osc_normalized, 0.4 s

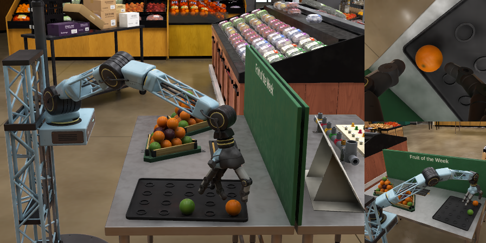R 751 -659 80, 14 -15 -98, -67 72 -21, 66, tips 0 -46 176, 30 125 157, 0 43 178, -30 125 157. Base. Camera 487 -2325 845, 5 96 -28, 100 -5 -1

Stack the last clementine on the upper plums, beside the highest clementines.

[0.000, -0.001, -0.181, 0.000, 0.000, 0.000, 0.33, 0.000, 0.032, 0.000, 0.000, 0.000, 0.000, 0.000, -0.034, 0.000, 0.000, 0.000, 0.000, 0.000, 0.000, 0.000]
